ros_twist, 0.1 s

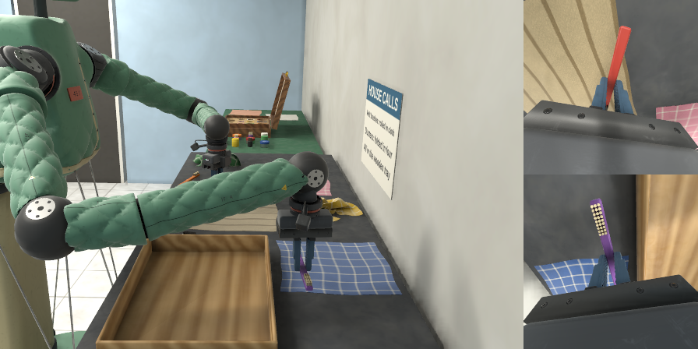R 814 -537 947, 0 0 -100, -100 -9 0, 14. L 565 117 906, 0 0 -100, 51 86 0, 14. Base. Camera 720 -1458 1431, 0 96 -29, 100 1 2

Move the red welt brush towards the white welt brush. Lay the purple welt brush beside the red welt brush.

right_twist: {linear: {x: -0.016, y: 0.067, z: 0.013}, angular: {x: 0.00, y: 0.00, z: -0.04}}
right_gripper: {position: 0.000}
left_twist: {linear: {x: 0.041, y: -0.078, z: 0.000}, angular: {x: -0.01, y: -0.01, z: -0.68}}
left_gripper: {position: 0.000}
cmd_vel: {linear: {x: 0.000, y: 0.000}, angular: {z: 0.00}}
